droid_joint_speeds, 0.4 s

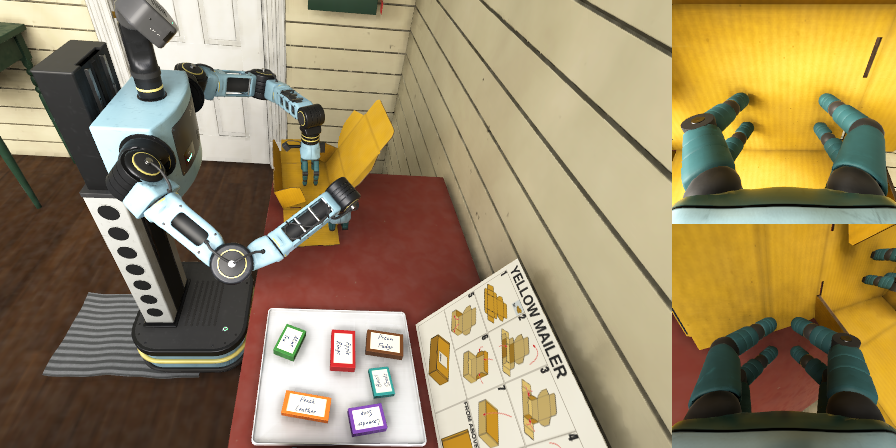R joints 50 29 -42 86 77 -87 -55, 530 -76 821, 2 54 -84, -9 84 54, 14, tips 18 -15 131, 19 15 131, -19 15 131, -19 -15 131. L joints 68 46 -73 109 76 -95 -25, 447 165 797, 0 0 -100, -9 100 0, 72, tips 19 44 131, 19 -44 132, -19 -44 131, -19 44 131. Torso joints 581. Base. Camera 438 -902 1594, 8 71 -69, 100 -4 8

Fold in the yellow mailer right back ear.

[-0.01, -0.12, -0.07, 0.24, -0.03, -0.07, 0.37, 0.88, 0.000, 0.000, 0.000, 0.000, 0.000, 0.000, 0.000, 0.000, 0.000, 0.000, 0.000, 0.000, -0.01, 0.00, 0.00, -0.02, -0.01, 0.01, -0.01, 0.36, 0.000, 0.000, 0.000, 0.000, 0.000, 0.000, 0.000, 0.000, 0.000, 0.000, 0.003, 0.000, -0.001, 0.000, 0.000, 0.000]
